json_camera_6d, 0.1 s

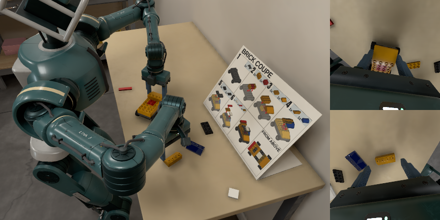R 29 140 933, 2 73 68, -78 44 -45, 86. L -36 -69 1148, 1 74 67, 88 30 -35, 63. Base. Camera 1661, -1 -73 -69
{"right": {"position": [0.029, 0.140, 0.933], "rotation": [0.626, 0.523, -0.578, -0.779, 0.440, -0.446], "gripper": 0.086}, "left": {"position": [-0.036, -0.069, 1.148], "rotation": [0.466, -0.602, 0.649, 0.885, 0.305, -0.352], "gripper": 0.063}, "base": [0.000, 0.000, 0.000]}

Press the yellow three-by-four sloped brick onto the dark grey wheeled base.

{"right": {"position": [0.029, 0.140, 0.933], "rotation": [0.626, 0.523, -0.578, -0.779, 0.440, -0.446], "gripper": 0.086}, "left": {"position": [-0.037, -0.063, 1.151], "rotation": [0.466, -0.602, 0.649, 0.885, 0.304, -0.353], "gripper": 0.054}, "base": [0.000, 0.000, 0.000]}
